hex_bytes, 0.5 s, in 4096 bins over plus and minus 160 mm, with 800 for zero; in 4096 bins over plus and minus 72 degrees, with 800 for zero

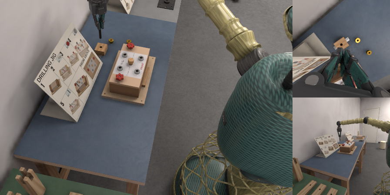R -192 912 1197, 0 100 0, 89 0 46, 8. Base. Camera 1115, 6 79 61, 100 -7 0

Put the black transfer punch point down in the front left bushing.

4E38BD244800800800FF3800800800
